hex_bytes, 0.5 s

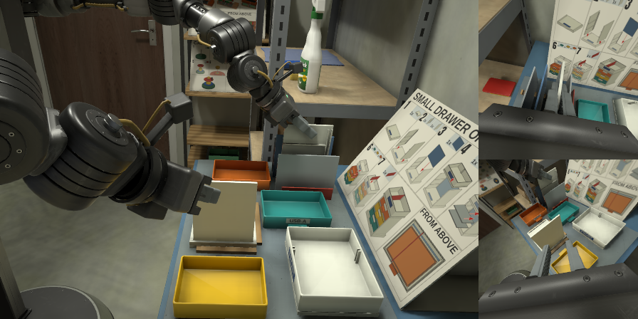R -44 269 417, 44 59 68, 84 0 -54, 30. L 184 320 773, 77 64 2, 0 3 -100, 4. Base. Camera 1332, 2 46 89, 100 -4 0

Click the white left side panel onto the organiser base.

800800800800800800B9B7028504268766E382CFFC800800800
